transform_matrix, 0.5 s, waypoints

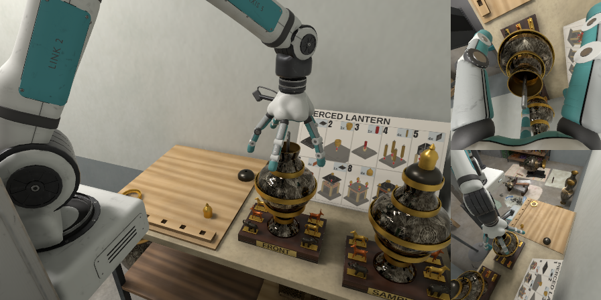R 469 -312 278, -2 1 -100, 24 -97 -1, 158, tips 0 -91 146, 113 -37 129, 53 72 147, -53 72 147, -113 -37 129. Base. Camera -187 -435 641, 80 36 -48, 38 -92 -5
matrix: 0.970 0.242 -0.016 0.469 0.243 -0.970 0.006 -0.312 -0.014 -0.010 -1.000 0.278; gripper: 0.158; thumb: 0.000 -0.091 0.146; index: 0.113 -0.037 0.129; middle: 0.053 0.072 0.147; ring: -0.053 0.072 0.147; little: -0.113 -0.037 0.129
base: 0.000 0.000 0.000

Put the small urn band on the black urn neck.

matrix: 0.970 0.242 -0.015 0.467 0.243 -0.970 0.005 -0.308 -0.014 -0.009 -1.000 0.351; gripper: 0.150; thumb: 0.000 -0.082 0.147; middle: 0.048 0.066 0.147; ring: -0.048 0.066 0.147
